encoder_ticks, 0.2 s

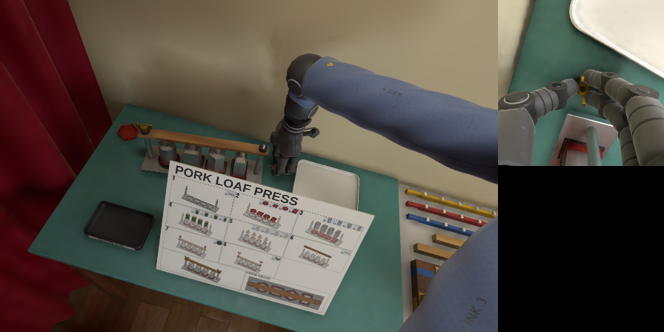R joints 109 38 -126 94 -65 13 -54, 826 -298 842, 0 0 -100, -95 -33 0, 6, tips 0 -15 176, 15 12 178, -15 14 178. Torso joints 629. Base. Camera 284 -190 1608, 56 -2 -83, 16 -98 13
3290,2476,620,3118,1305,2197,1429,6,0,-15,176,15,12,178,-15,14,178,629,0,0,2048

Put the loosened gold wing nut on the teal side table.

3290,2476,620,3118,1305,2197,1430,0,0,-14,175,15,11,178,-15,13,178,628,0,0,2048
